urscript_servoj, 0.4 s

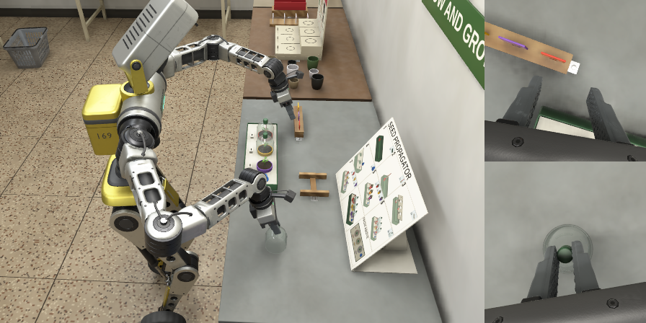R joints 67 74 -75 118 -114 72 49, 438 -325 87, 34 -2 -94, -5 -100 0, 17. L joints 84 44 -85 91 69 -76 -132, 568 219 125, 38 -1 -93, 0 -100 1, 53. Torso joints 425. Base. Camera 292 -1135 1065, 4 75 -66, 100 -7 -2
servoj([1.1640, 1.2972, -1.3084, 2.0570, -1.9883, 1.2640, 0.8468]) # right
rq_move(216) # right
servoj([1.4576, 0.7697, -1.4770, 1.5820, 1.2106, -1.3186, -2.3037]) # left
rq_move(133) # left
set_torso([0.425])
set_base([0.000, 0.000, 0.0000])

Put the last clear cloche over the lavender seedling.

servoj([1.2242, 1.2552, -1.2632, 2.0977, -1.9428, 1.3721, 0.8766]) # right
rq_move(225) # right
set_base([0.000, 0.000, -0.0001])
